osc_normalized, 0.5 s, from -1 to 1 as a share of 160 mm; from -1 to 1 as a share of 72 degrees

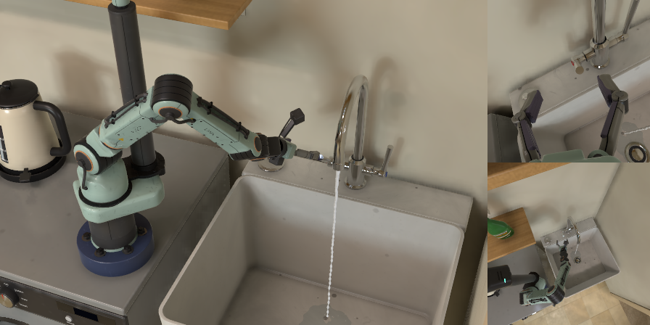R 48 439 1032, -41 72 -56, 87 49 -2, 66. Camera 1206 -166 2092, -71 29 -64, 39 92 -3

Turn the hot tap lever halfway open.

[-0.001, -0.027, 0.042, -0.002, -0.012, 0.004, -0.44]
